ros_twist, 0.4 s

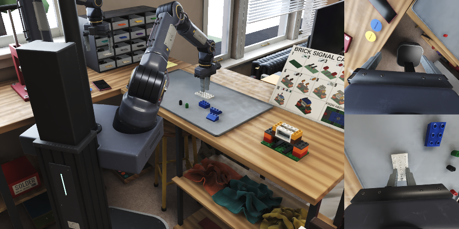R 582 -303 48, 0 0 -100, -85 53 0, 21. L 434 187 268, 0 0 -100, 0 -100 0, 110. Base. Camera -863 -586 700, 84 27 -48, 29 -96 -3

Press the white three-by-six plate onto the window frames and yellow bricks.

right_twist: {linear: {x: 0.008, y: 0.008, z: -0.011}, angular: {x: 0.00, y: 0.00, z: 0.00}}
right_gripper: {position: 0.021}
left_twist: {linear: {x: 0.000, y: 0.001, z: 0.000}, angular: {x: 0.00, y: 0.00, z: 0.00}}
left_gripper: {position: 0.110}
cmd_vel: {linear: {x: 0.000, y: 0.000}, angular: {z: 0.000}}
